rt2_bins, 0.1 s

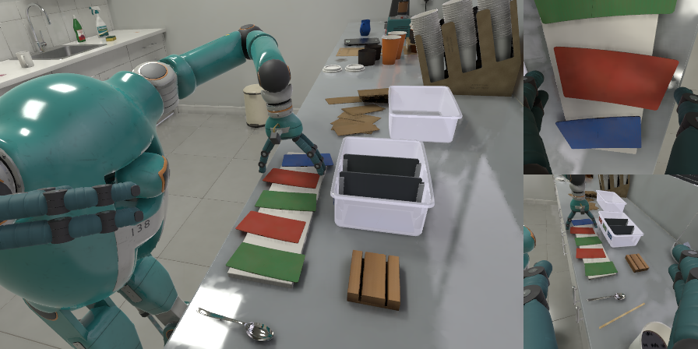R 309 -273 293, 41 87 -29, 91 -34 25, 126, tips 0 -75 146, 12 74 147, -12 74 147. L 394 251 38, 13 0 -99, -99 6 -13, 126, tips 0 79 143, 12 -78 144, -12 -78 144. Base. Camera 575 -499 482, -28 81 -51, 96 29 -8

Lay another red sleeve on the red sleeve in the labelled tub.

0 128 128 128 128 128 128 0 128 128 128 128 128 128 128 128 128 131 128 127 128 128 128 0 128 128 128 128 128 128 128 128 128 128 128 128
